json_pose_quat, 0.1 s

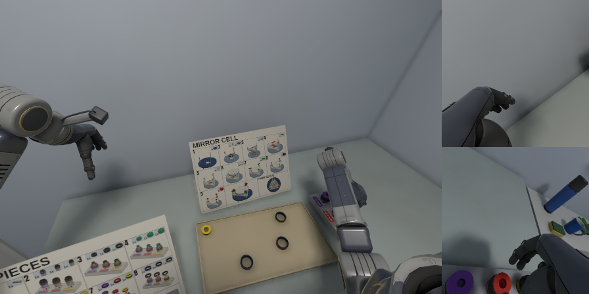R 426 -568 99, 0 0 -100, -45 -89 0, 42, tips 15 18 124, 24 75 126, 6 75 125, -10 41 66, -21 39 60. L 568 210 364, 0 0 -100, -100 0 0, 96, tips 15 12 123, 21 -106 124, 4 -106 125, -13 -107 122, -28 -104 102. Base. Camera 118 -21 716, 75 -19 -63, -24 -97 0
{"right": {"position": [0.426, -0.568, 0.099], "rotation": [0.001, 0.973, -0.230, -0.001], "gripper": 0.042, "thumb": [0.015, 0.018, 0.124], "index": [0.024, 0.075, 0.126], "middle": [0.006, 0.075, 0.125], "ring": [-0.010, 0.041, 0.066], "little": [-0.021, 0.039, 0.060]}, "left": {"position": [0.568, 0.210, 0.364], "rotation": [0.001, 0.707, -0.707, -0.001], "gripper": 0.096, "thumb": [0.015, 0.012, 0.123], "index": [0.021, -0.106, 0.124], "middle": [0.004, -0.106, 0.125], "ring": [-0.013, -0.107, 0.122], "little": [-0.028, -0.104, 0.102]}, "base": [0.000, 0.000, 0.000]}

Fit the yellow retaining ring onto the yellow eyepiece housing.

{"right": {"position": [0.431, -0.559, 0.099], "rotation": [0.000, 0.979, -0.204, -0.002], "gripper": 0.043, "thumb": [0.015, 0.017, 0.125], "index": [0.024, 0.076, 0.126], "middle": [0.006, 0.076, 0.126], "ring": [-0.010, 0.041, 0.065]}, "left": {"rotation": [0.000, 0.707, -0.707, 0.000]}}
